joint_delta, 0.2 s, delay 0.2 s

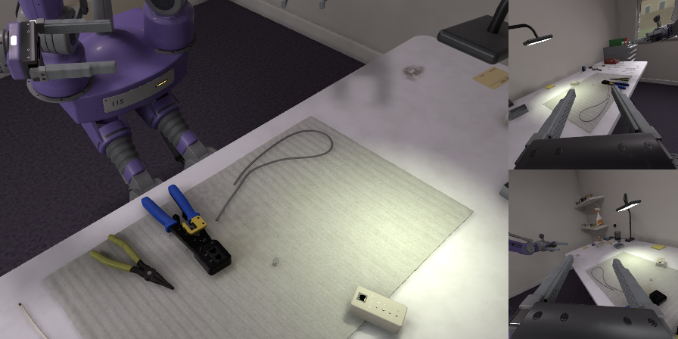R joints 42 5 105 90 104 98, 404 -260 308, 47 88 -8, 83 -47 -31, 77. L joints 36 0 121 92 90 78, 397 205 235, 59 -80 -7, -81 -59 -4, 70. Torso joints 160. Camera 1064 -558 679, -54 50 -68, 68 73 0

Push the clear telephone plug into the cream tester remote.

R426515526461302489500 L373546504460385501490
